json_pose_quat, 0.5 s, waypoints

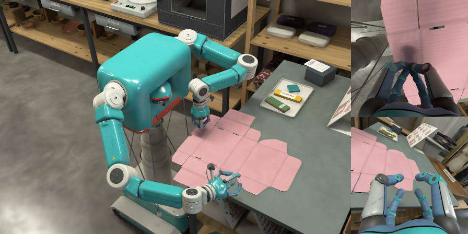R 599 -209 102, 27 94 -23, 90 -33 -29, 37, tips 0 -25 123, 25 0 123, 0 25 123, -25 0 123. L 287 33 43, 5 1 -100, 77 64 4, 1, tips 0 7 123, 8 0 122, 0 -7 122, -8 0 122. Base. Camera 1015 -1046 1206, -48 59 -65, 80 59 -6
{"right": {"position": [0.599, -0.209, 0.102], "rotation": [0.444, -0.691, -0.372, -0.433], "gripper": 0.037, "thumb": [0.000, -0.025, 0.123], "index": [0.025, 0.000, 0.123], "middle": [0.000, 0.025, 0.123], "ring": [-0.025, 0.000, 0.123]}, "left": {"position": [0.287, 0.033, 0.043], "rotation": [0.019, 0.425, 0.905, 0.014], "gripper": 0.001, "thumb": [0.000, 0.007, 0.123], "index": [0.008, 0.000, 0.122], "middle": [0.000, -0.007, 0.122], "ring": [-0.008, 0.000, 0.122]}, "base": [0.000, 0.000, 0.000]}

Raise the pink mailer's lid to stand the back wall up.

{"right": {"position": [0.615, -0.192, 0.101], "rotation": [0.562, -0.630, -0.319, -0.431], "gripper": 0.038, "middle": [0.000, 0.026, 0.123]}, "left": {"position": [0.272, 0.012, 0.005], "rotation": [0.001, 0.435, 0.900, 0.004], "gripper": 0.000, "thumb": [0.000, 0.003, 0.122], "index": [0.005, 0.000, 0.121], "middle": [0.000, -0.004, 0.121], "ring": [-0.005, 0.000, 0.121]}}
